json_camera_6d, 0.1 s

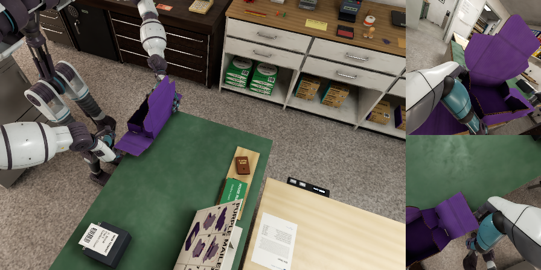R -396 34 1169, 3 -34 94, 20 92 33, 41, tips 22 28 153, 30 89 154, 6 89 154. L -227 -157 1355, -37 92 -14, -92 -34 20, 119, tips 23 16 149, 29 -140 145, 6 -138 150. Base. Camera 1879, 3 -59 -81
{"right": {"position": [-0.396, 0.034, 1.169], "rotation": [0.980, -0.179, -0.090, 0.199, 0.924, 0.327], "gripper": 0.041, "thumb": [0.022, 0.028, 0.153], "index": [0.030, 0.089, 0.154], "middle": [0.006, 0.089, 0.154]}, "left": {"position": [-0.227, -0.157, 1.355], "rotation": [-0.142, -0.200, -0.969, -0.918, -0.339, 0.204], "gripper": 0.119, "thumb": [0.023, 0.016, 0.149], "index": [0.029, -0.140, 0.145], "middle": [0.006, -0.138, 0.150]}, "base": [0.000, 0.000, 0.000]}

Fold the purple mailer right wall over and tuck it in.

{"right": {"position": [-0.395, 0.021, 1.161], "rotation": [0.945, -0.328, -0.007, 0.312, 0.893, 0.325], "gripper": 0.041, "thumb": [0.022, 0.028, 0.153], "index": [0.029, 0.088, 0.154], "middle": [0.006, 0.089, 0.154]}, "left": {"position": [-0.227, -0.156, 1.356], "rotation": [-0.143, -0.198, -0.970, -0.918, -0.339, 0.205], "gripper": 0.119, "thumb": [0.023, -0.005, 0.153], "index": [0.029, -0.131, 0.149], "middle": [0.006, -0.129, 0.152]}, "base": [0.000, 0.000, 0.000]}
